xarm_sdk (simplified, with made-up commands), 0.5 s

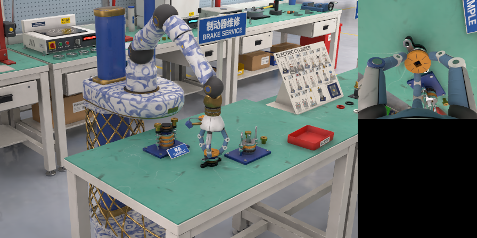R 560 -69 54, 0 0 -100, -50 86 0, 53, tips 0 -33 146, 30 17 146, -30 17 146. Base. Camera 1772 -1375 848, -68 64 -35, 68 73 1
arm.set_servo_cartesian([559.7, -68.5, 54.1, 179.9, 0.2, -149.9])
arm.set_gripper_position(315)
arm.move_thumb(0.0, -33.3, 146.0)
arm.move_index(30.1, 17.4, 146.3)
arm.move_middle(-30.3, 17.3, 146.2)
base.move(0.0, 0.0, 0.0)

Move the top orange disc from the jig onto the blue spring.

arm.set_servo_cartesian([559.8, -68.5, 52.0, 180.0, 0.3, -149.8])
arm.set_gripper_position(411)
arm.move_thumb(0.0, -43.5, 146.2)
arm.move_index(38.2, 22.6, 146.6)
arm.move_middle(-38.5, 22.6, 146.6)
base.move(0.0, 0.1, 0.0)
